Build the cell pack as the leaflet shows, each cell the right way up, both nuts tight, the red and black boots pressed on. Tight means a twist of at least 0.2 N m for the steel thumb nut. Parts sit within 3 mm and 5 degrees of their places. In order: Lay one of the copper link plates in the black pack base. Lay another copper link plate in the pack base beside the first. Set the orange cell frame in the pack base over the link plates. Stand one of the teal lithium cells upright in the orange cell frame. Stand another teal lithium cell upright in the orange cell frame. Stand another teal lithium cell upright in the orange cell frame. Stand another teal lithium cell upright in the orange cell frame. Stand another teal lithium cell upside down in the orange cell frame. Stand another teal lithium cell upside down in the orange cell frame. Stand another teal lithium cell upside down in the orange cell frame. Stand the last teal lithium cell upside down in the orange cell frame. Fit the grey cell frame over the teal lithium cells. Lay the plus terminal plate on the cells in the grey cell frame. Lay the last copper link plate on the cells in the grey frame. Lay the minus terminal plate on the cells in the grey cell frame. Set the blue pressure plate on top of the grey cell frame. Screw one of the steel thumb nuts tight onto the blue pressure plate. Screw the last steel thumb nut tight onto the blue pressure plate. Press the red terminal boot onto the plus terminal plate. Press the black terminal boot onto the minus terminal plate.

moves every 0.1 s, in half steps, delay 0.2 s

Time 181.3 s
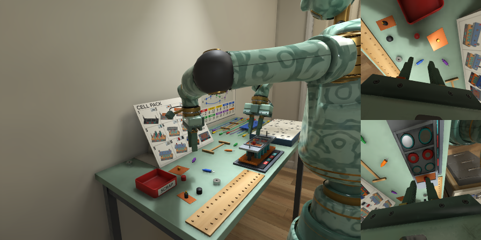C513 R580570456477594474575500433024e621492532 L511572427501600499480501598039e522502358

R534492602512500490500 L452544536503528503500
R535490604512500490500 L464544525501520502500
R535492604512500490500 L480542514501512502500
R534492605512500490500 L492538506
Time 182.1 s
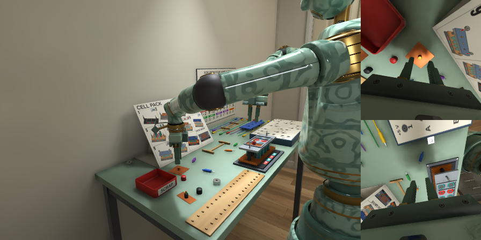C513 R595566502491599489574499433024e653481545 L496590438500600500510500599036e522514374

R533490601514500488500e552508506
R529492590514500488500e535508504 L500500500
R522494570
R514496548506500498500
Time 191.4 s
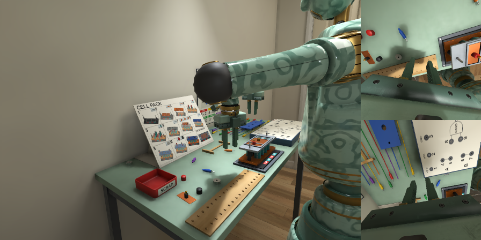C513 R605563532500600500575500433024e672484547 L547572428500600500595500532031e522508359

L450508459500540500500
L448508457500538500503
L451508458501538502500
L451508458501538502500
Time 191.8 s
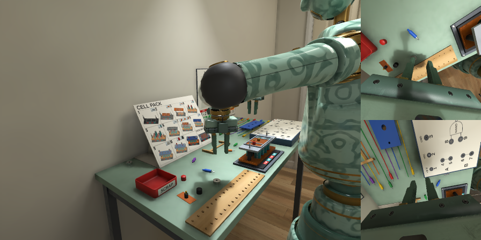C513 R605563532500600500575500433024e672484547 L534575418500600500600500500031e525509347

L450508459501540502500
L451510458500540500500
L450508459500538500500
L450508456498538501503
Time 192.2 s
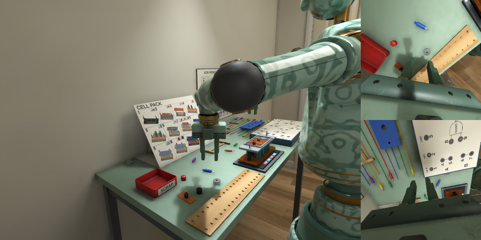C513 R605563531500600500575500433024e672484547 L524576409500600500596500472034e529509338

L451508458500540503500
L451508458501538502500
L454508461500536500500
L458508465501534502500
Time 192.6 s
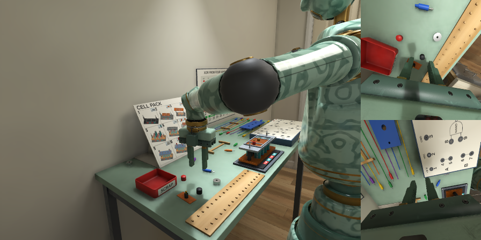C513 R605563532500600500575500433024e672484547 L513578400500600500584500446037e532508332

L467514473501526502500
L479522481498518501500
L489530491
L497534497
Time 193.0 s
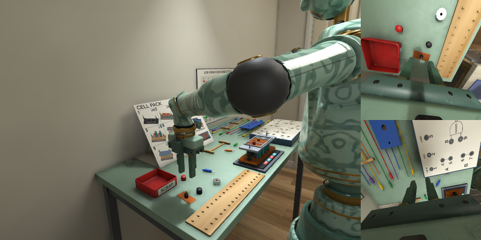C513 R605563532500600500575500433024e672484547 L504581393500600501569500427037e534509329

L500522500501500502500
hold
hold
hold
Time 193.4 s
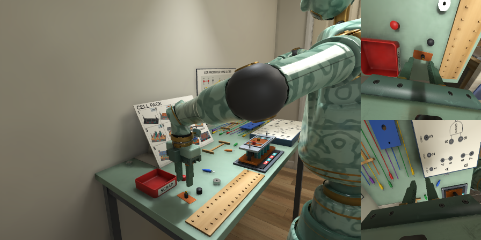C513 R605563532500600500575500433024e672484547 L502587391500600500566500425037e533511330

hold
hold
L503518495500498500497
L505536490499496498495
L506540492
